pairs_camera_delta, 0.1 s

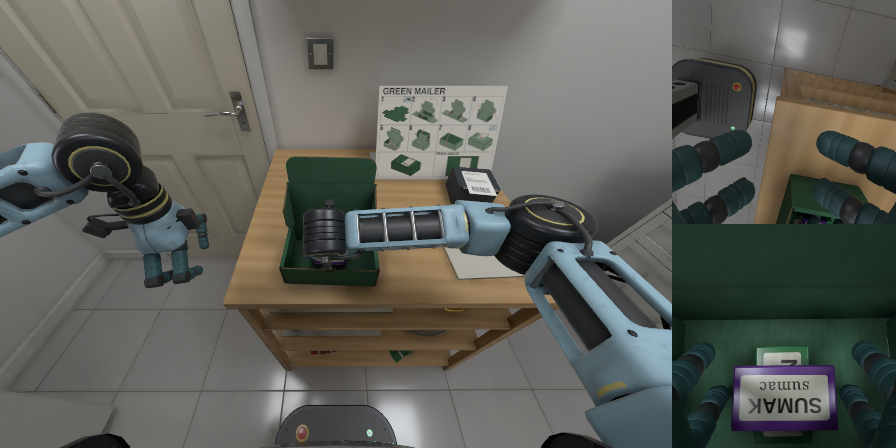R -14 64 569, 2 22 98, 100 3 -2, 97, tips 19 -57 131, 19 57 131, -19 52 133, -19 -52 133. L -259 71 413, -1 68 73, -18 -72 67, 38, tips 19 27 111, 19 -27 112, -19 -27 111, -19 27 112. Base. Head 0 47. Camera 502, 0 -68 -73

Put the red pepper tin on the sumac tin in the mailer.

R: position x=+0 y=-5 z=-6 grip=+1 thumb thumb_x=+0 thumb_y=+0 thumb_z=+0 index index_x=+0 index_y=+0 index_z=+0 middle middle_x=+0 middle_y=+5 middle_z=-1 ring ring_x=+0 ring_y=-5 ring_z=-1 | L: position x=+0 y=+0 z=+0 grip=-1 thumb thumb_x=+0 thumb_y=+1 thumb_z=+0 index index_x=+0 index_y=+0 index_z=+0 middle middle_x=+0 middle_y=-1 middle_z=+0 ring ring_x=+0 ring_y=+0 ring_z=+0 | head pan=+0.1 tilt=-0.1
